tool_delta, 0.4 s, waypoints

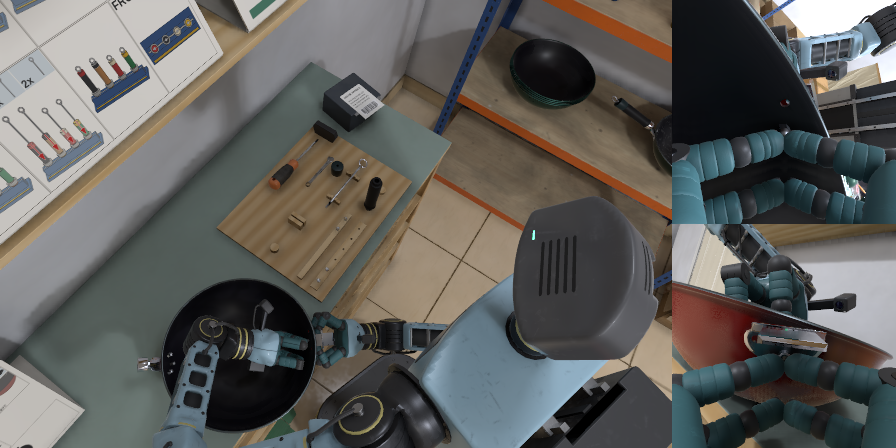R 24 1039 257, -94 -32 -16, -6 -31 95, 0, tips 19 -7 109, 19 8 109, -19 6 110, -19 -6 112. L 29 1027 231, 89 45 2, 43 -82 -39, 0, tips 19 7 109, 19 -8 109, -19 -6 108, -19 6 108. Base. Camera 1090, 8 88 46, 100 -9 0

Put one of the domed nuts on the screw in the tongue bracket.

R500500501500500500500t500504498i500494495m500498499r500502499 L501493501507501541500t500499499i500503498m500503498r500497498 B500500500
